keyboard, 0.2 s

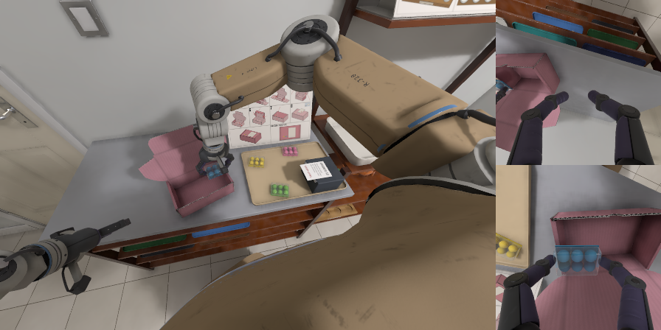R -117 483 361, -13 98 16, -89 -5 -44, 67, tips 0 -44 146, 0 40 147. L -353 453 140, -3 82 57, -89 24 -39, 30, tips 0 23 146, 0 -23 147. Base. Head -32 52. Camera 600, 0 79 62, 100 0 0

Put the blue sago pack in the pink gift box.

R> a45 f2 s8 q2 x15
